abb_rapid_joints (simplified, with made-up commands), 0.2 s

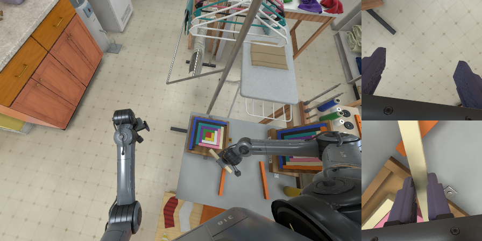R joints 7 60 -68 109 -38 -46 91, 185 -285 964, 0 0 -100, -28 96 0, 18. L joints 16 -5 -18 87 3 -104 16, 501 99 1128, 0 0 -100, 0 100 0, 94. Torso joints 756. Base. Camera 211 -23 1863, 33 -15 -93, -41 -91 0
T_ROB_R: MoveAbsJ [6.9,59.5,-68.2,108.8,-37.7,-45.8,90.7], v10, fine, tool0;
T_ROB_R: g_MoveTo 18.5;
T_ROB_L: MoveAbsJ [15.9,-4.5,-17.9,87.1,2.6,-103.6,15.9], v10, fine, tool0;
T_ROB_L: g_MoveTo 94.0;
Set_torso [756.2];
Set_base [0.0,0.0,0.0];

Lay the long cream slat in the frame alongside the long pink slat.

T_ROB_R: MoveAbsJ [15.1,54.8,-69.5,104.0,-46.6,-44.4,76.7], v300, fine, tool0;
T_ROB_R: g_MoveTo 0.5;
T_ROB_L: MoveAbsJ [15.8,-4.6,-17.9,87.1,2.6,-103.6,15.9], v10, fine, tool0;
Set_base [-0.2,-0.1,0.0];
